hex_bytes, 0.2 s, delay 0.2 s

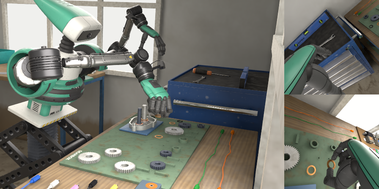R 73 332 1072, 0 100 0, 66 0 -75, 11, tips 17 28 107, 18 64 108, 6 44 64, -10 42 58, -21 41 52. L 49 157 1608, 0 100 0, -92 0 39, 96, tips 15 12 123, 21 -106 124, 4 -106 125, -13 -107 122, -28 -104 102. Base. Camera 422, 1 23 97, 100 -5 0

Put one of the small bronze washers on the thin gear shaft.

8736667CB8187FF670FFF800800800800800800800800800800800800800800800800800800800800800000800800800800800800800800800800800800800800800800800800
